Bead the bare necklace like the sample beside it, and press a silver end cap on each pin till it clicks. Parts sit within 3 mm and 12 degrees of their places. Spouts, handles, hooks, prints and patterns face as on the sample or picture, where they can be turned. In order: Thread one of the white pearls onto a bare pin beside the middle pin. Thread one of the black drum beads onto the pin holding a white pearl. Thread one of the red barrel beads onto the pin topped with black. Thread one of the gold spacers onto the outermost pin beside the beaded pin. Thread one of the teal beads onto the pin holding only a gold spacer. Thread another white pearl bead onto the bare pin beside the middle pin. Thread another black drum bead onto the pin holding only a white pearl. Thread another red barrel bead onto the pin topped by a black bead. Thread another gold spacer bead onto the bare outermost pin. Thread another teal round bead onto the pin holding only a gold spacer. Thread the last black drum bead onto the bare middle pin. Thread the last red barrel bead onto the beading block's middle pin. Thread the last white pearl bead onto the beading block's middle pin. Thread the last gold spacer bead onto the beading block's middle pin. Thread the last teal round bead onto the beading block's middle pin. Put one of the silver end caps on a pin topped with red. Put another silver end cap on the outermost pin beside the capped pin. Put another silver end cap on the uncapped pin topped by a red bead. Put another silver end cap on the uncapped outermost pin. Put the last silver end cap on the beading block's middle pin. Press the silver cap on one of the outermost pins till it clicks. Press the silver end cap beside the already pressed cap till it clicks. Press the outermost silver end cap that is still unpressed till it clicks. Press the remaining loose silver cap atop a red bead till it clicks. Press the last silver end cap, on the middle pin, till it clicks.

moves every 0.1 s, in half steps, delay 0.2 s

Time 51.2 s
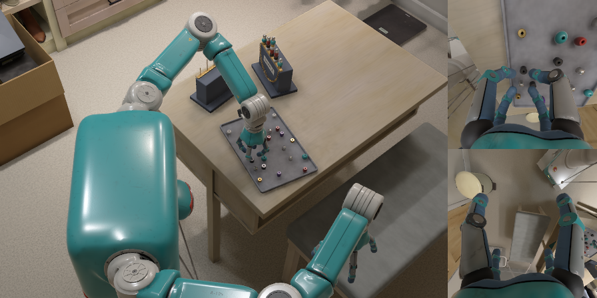C552 R573805408500600500491500600126t500427623i572500623m500572623r428500623e529765351 L524867530500600500532500595033t500523623i523500623m500477623r477500623e481782579

L500522500t500495500i495500500m500504500r504500500
L503544501
L501546502t500495500i495500500m500504500r504500500
L500532500t500495500i495500500m500504500r504500500e509514496
L498518501t500495500i495500500m500504500r504500500e510506493
L499506498t500495500i495500500m500504500r504500500
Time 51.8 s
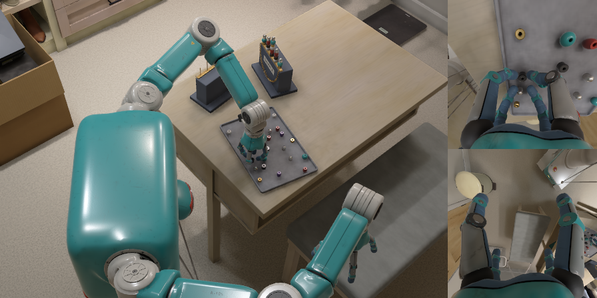C552 R574806408500600500490500600126t500427623i572500623m500572623r428500623e529765351 L525874530500600500532500595024t500518623i519500623m500480623r480500623e482786578

Lt500495500i494500500m500505500r505500500
Lt500495500i494500500m500505500r505500500
L498498501t500495500i494500500m500503500r505500500
Lt500498499i496500498m500503499r503500499
L498498501t500495496i491500494m500509495r508500495
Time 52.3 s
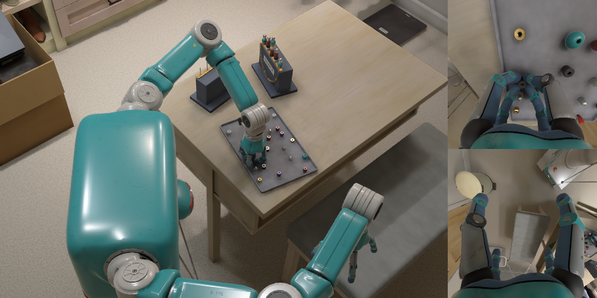C552 R573806408500600500491500600126t500427623i572500623m500572623r428500623e529765351 L525877530500600500532500595013t500512624i512500624m500485624r486500623e484787577

L498496501t500492494i487500491m500514492r512500492
L498482501t500491495i486500492r513500493
L498466501
L495444504500496500500t500493497i489500494m500510495r510500495
L493428514500492500500t500494497i491500495m500508496r508500496
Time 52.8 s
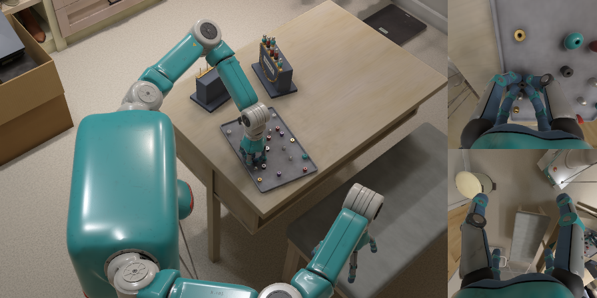C552 R574806408500600500491500600126t500427623i572500623m500572623r428500623e529765351 L525876530500600500532500595010t500510622i511500623m500487623r487500622e483786578

L487420535500492500500
L481418558500492500500m500509496
L477424573500492500500
L474430581500492500500
L473438583500492500500
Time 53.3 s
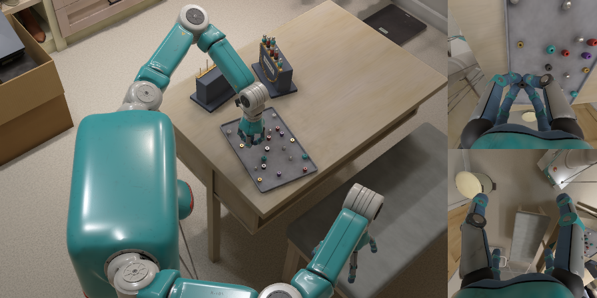C552 R574806408500600500491500600126t500427623i572500623m500572623r428500623e529765351 L522858538500600500526500596011t500510623i511500623m500486623r487500622e473775582

L472440586500490500500
L471446589500490500500
L472450591501492502500
L471452593501492502500
L471454593500492500500
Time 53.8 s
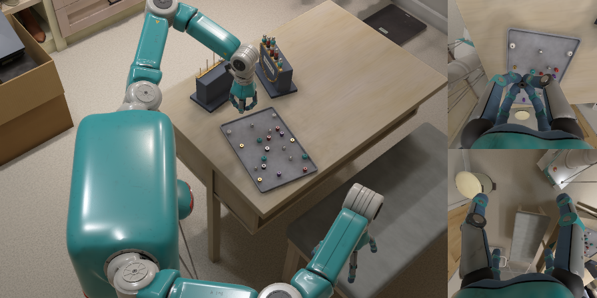C552 R573805408500600500490500600126t500427623i572500623m500572623r428500623e529765351 L515840563500600500517500599011t500510623i511500623m500486623r487500622e447764585

L470458596500492500500
L471462598500492500500
L469464599500492500500
L469468599500490500500e476500496
L469472599502490499500e484506499
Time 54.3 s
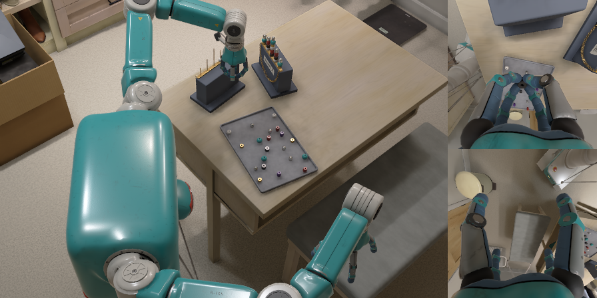C552 R573805408500600500490500600126t500427623i572500623m500572623r428500623e529765351 L507829589500600499510501600011t500510623i511500623m500486623r487500622e435761584

L471478598502492499500
L474486590500492500500
L477498577501492502500
L483508554500492500500
L488516532502492499500
